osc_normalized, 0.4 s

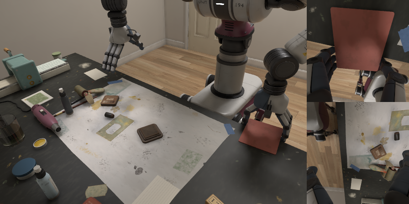R 609 -188 162, -5 -1 -100, 99 12 -5, 126, tips 0 -102 125, 23 102 129, 0 101 129, -23 102 129. L 478 344 6, -1 4 -100, 15 -99 -4, 105, tips 0 62 146, 23 -61 147, 0 -61 147, -23 -61 147. Camera 1097 464 516, -56 -59 -58, -69 72 -7

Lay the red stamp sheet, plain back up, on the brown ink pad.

[0.000, 0.000, 0.000, 0.000, 0.000, 0.000, -1.00, 0.000, 0.000, 0.000, 0.000, 0.000, 0.000, 0.000, 0.000, 0.000, 0.000, 0.000, 0.000, 0.015, -0.015, 0.111, 0.000, 0.000, 0.000, -0.42, 0.000, -0.017, -0.005, 0.000, 0.021, -0.004, 0.000, 0.021, -0.004, 0.000, 0.024, -0.003]
